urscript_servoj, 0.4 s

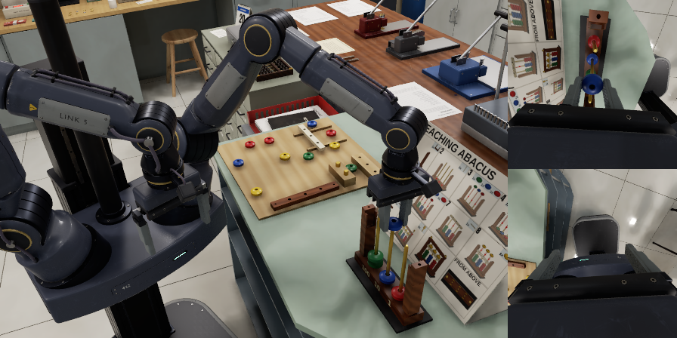R joints -56 22 -10 107 -11 67 52, 308 16 1040, 0 0 -100, 0 -100 0, 110. L joints 6 33 -19 78 -9 63 -38, 511 402 949, 0 0 -100, -35 -94 0, 35. Torso joints 505. Base. Camera 927 -244 1613, -67 48 -57, 63 77 -9
servoj([-0.9760, 0.3817, -0.1698, 1.8637, -0.1918, 1.1656, 0.9095]) # right
rq_move(0) # right
servoj([0.1014, 0.5810, -0.3381, 1.3604, -0.1577, 1.1011, -0.6713]) # left
rq_move(175) # left
set_torso([0.505])
set_base([0.000, 0.000, 0.0000])

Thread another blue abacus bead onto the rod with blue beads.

servoj([0.1092, 0.5917, -0.3371, 1.3746, -0.1566, 1.0751, -0.6729]) # left
rq_move(255) # left
set_base([0.000, 0.000, -0.0001])
